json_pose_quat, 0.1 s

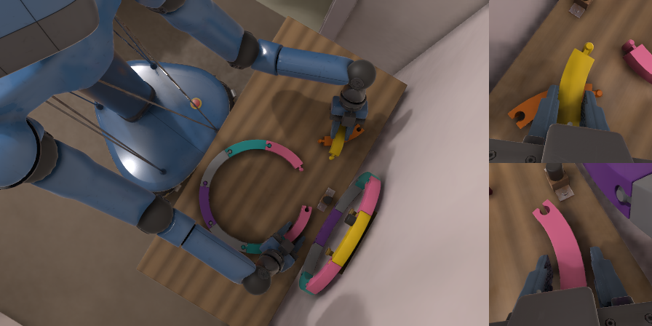R 655 -27 25, 11 69 -72, 99 -16 0, 47. L 582 283 73, 29 -51 -81, -87 -49 0, 29. Base. Camera 461 -7 1462, -3 4 -100, 79 61 0
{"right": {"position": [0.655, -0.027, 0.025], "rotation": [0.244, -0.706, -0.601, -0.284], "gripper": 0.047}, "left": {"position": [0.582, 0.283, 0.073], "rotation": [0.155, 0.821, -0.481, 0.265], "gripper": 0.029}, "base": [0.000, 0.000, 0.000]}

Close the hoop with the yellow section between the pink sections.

{"right": {"position": [0.654, -0.028, 0.037]}, "left": {"position": [0.588, 0.229, 0.074], "rotation": [0.143, 0.843, -0.438, 0.277], "gripper": 0.000}}
